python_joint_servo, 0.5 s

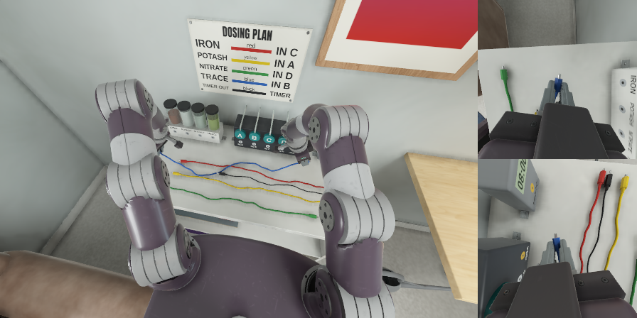R joints -15 47 9 87 -40 42 118, 536 -161 78, 14 -41 -90, -95 -32 -1, 13. L joints 28 45 7 95 -42 24 85, 464 471 76, 8 35 -93, 97 -25 -1, 14. Torso joints 726. Base. Camera 14 16 753, 57 12 -81, 20 -98 0
right.servo_j([-0.259, 0.827, 0.160, 1.511, -0.698, 0.734, 2.055])
right.gripper.move(0.013)
left.servo_j([0.486, 0.788, 0.114, 1.664, -0.726, 0.426, 1.479])
left.gripper.move(0.014)
torso.move(0.726)
base.move(0.000, 0.000, 0.000)

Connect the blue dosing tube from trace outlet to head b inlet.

right.servo_j([-0.394, 0.808, 0.159, 1.513, -0.732, 0.658, 1.866])
right.gripper.move(0.000)
left.servo_j([0.368, 0.729, 0.116, 1.750, -0.702, 0.309, 1.216])
left.gripper.move(0.000)
